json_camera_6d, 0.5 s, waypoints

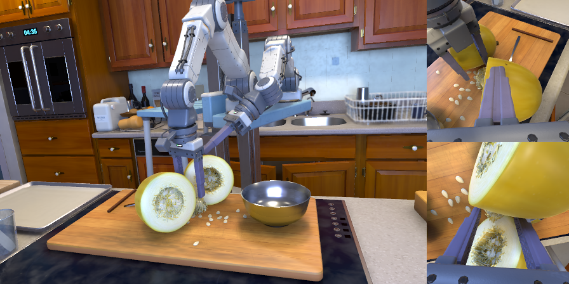R -56 121 753, 10 94 33, -83 -11 55, 51. L -19 20 810, -72 68 -14, -35 -18 92, 0. Camera 363, -7 -97 -22
{"right": {"position": [-0.056, 0.121, 0.753], "rotation": [-0.556, 0.328, -0.764, -0.825, -0.110, 0.554], "gripper": 0.051}, "left": {"position": [-0.019, 0.020, 0.810], "rotation": [-0.596, -0.714, -0.367, -0.347, -0.183, 0.920], "gripper": 0.000}}

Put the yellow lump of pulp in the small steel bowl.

{"right": {"position": [-0.052, 0.158, 0.766], "rotation": [-0.557, 0.326, -0.764, -0.825, -0.110, 0.554], "gripper": 0.051}, "left": {"position": [-0.019, 0.023, 0.810], "rotation": [-0.596, -0.715, -0.366, -0.348, -0.182, 0.920], "gripper": 0.000}}
